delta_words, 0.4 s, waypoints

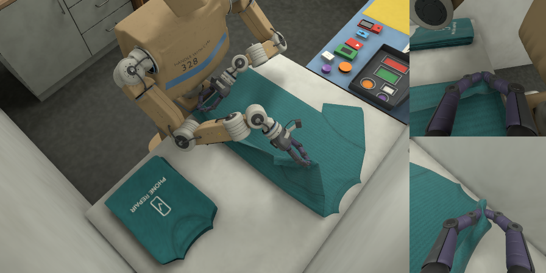R 285 987 458, 74 54 -41, -19 -43 -89, 0, tips 0 2 143, 0 17 144. L -76 1073 736, -67 49 -55, -63 0 77, 0, tips 0 17 145, 0 1 144. Base. Camera 1163, -5 87 49, 100 6 0

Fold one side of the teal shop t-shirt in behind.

R right 29 down 29 away 34 tipnear 4 ccw 5 tipleft 1t500520486i500469483 L right 14 down 13 away 15 tipleft 1t500476488i500532475 B500500500
